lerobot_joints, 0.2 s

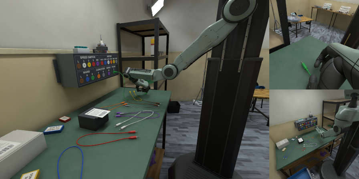R joints 78 39 53 -40 -112 150, 37 -601 836, -33 -29 -90, -66 75 0, 13, tips 22 34 128, 23 79 131, 8 52 89, -14 49 79. Torso joints 636. Base. Camera 868 90 1173, -69 -67 -28, -69 73 -3
{"j1.pos": 78.4, "j2.pos": 39.1, "j3.pos": 53.0, "j4.pos": -40.5, "j5.pos": -112.0, "j6.pos": 149.8, "grip.pos": 11, "thumb_x.pos": 22.3, "thumb_y.pos": 33.6, "thumb_z.pos": 128.2, "index_x.pos": 23.5, "index_y.pos": 79.1, "index_z.pos": 130.6, "middle_x.pos": 8.1, "middle_y.pos": 52.4, "middle_z.pos": 89.3, "ring_x.pos": -13.6, "ring_y.pos": 48.9, "ring_z.pos": 79.4, "t1.pos": 636.2, "forward.pos": 0.0, "left.pos": 0.0, "turn_left.pos": 0.0}

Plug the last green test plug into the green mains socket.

{"j1.pos": 80.7, "j2.pos": 38.4, "j3.pos": 52.6, "j4.pos": -41.4, "j5.pos": -109.4, "j6.pos": 148.8, "grip.pos": 11, "thumb_x.pos": 22.4, "thumb_y.pos": 33.5, "thumb_z.pos": 128.3, "index_x.pos": 22.7, "index_y.pos": 80.0, "index_z.pos": 131.0, "middle_x.pos": 8.1, "middle_y.pos": 52.1, "middle_z.pos": 89.0, "ring_x.pos": -13.6, "ring_y.pos": 48.9, "ring_z.pos": 79.5, "t1.pos": 636.2, "forward.pos": 0.1, "left.pos": 0.0, "turn_left.pos": 0.0}
